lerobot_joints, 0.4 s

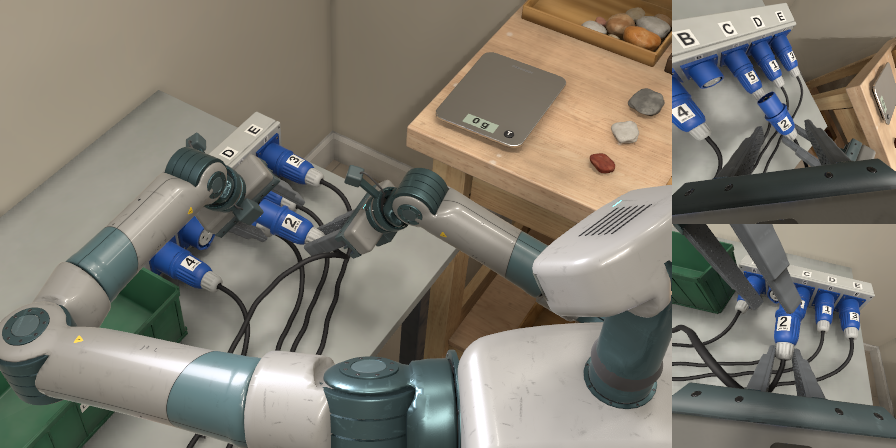R joints 49 -9 -57 78 -145 68 3, 642 298 807, 33 60 -73, 88 -48 0, 31. L joints 55 69 -58 107 -96 56 64, 639 366 873, 44 -40 -80, 38 -73 57, 76. Torso joints 652. Camera -478 281 2072, 68 -1 -74, -2 -100 -1
{"right_j1.pos": 48.7, "right_j2.pos": -9.5, "right_j3.pos": -57.1, "right_j4.pos": 78.0, "right_j5.pos": -144.9, "right_j6.pos": 67.6, "right_j7.pos": 3.4, "right_grip.pos": 24, "left_j1.pos": 55.1, "left_j2.pos": 69.2, "left_j3.pos": -58.4, "left_j4.pos": 107.3, "left_j5.pos": -96.5, "left_j6.pos": 55.8, "left_j7.pos": 63.9, "left_grip.pos": 59, "t1.pos": 652.0}

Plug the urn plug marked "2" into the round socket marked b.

{"right_j1.pos": 50.6, "right_j2.pos": -10.6, "right_j3.pos": -61.0, "right_j4.pos": 77.4, "right_j5.pos": -150.4, "right_j6.pos": 67.0, "right_j7.pos": 21.7, "right_grip.pos": 0, "left_j1.pos": 55.7, "left_j2.pos": 67.5, "left_j3.pos": -59.0, "left_j4.pos": 110.3, "left_j5.pos": -108.6, "left_j6.pos": 57.7, "left_j7.pos": 85.1, "left_grip.pos": 59, "t1.pos": 651.9}
